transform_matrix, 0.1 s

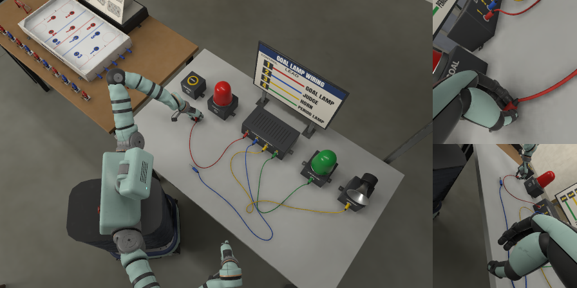R 519 -298 142, 4 1 -100, 0 100 1, 28, tips 13 19 104, 18 60 105, 4 60 106. L 435 412 12, -2 5 -100, -99 13 3, 10, tips 13 -31 103, 18 -53 105, 3 -53 105. Base. Camera 503 -423 1526, 2 41 -91, 99 -10 -3
right matrix: -0.999 -0.004 0.043 0.519 -0.004 1.000 0.009 -0.298 -0.043 0.009 -0.999 0.142; gripper: 0.028; thumb: 0.013 0.019 0.104; index: 0.018 0.060 0.105; middle: 0.004 0.060 0.106
left matrix: -0.134 -0.991 -0.024 0.435 -0.990 0.132 0.052 0.412 -0.048 0.031 -0.998 0.012; gripper: 0.010; thumb: 0.013 -0.031 0.103; index: 0.018 -0.053 0.105; middle: 0.003 -0.053 0.105
base: 0.000 0.000 0.000

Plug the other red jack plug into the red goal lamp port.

right matrix: -0.999 -0.004 0.044 0.519 -0.003 1.000 0.010 -0.298 -0.044 0.009 -0.999 0.142; index: 0.018 0.059 0.105; middle: 0.004 0.060 0.105
left matrix: -0.135 -0.990 -0.031 0.434 -0.990 0.133 0.054 0.413 -0.049 0.038 -0.998 0.010; gripper: 0.000; thumb: 0.014 -0.039 0.101; index: 0.017 -0.045 0.103; middle: 0.003 -0.049 0.103
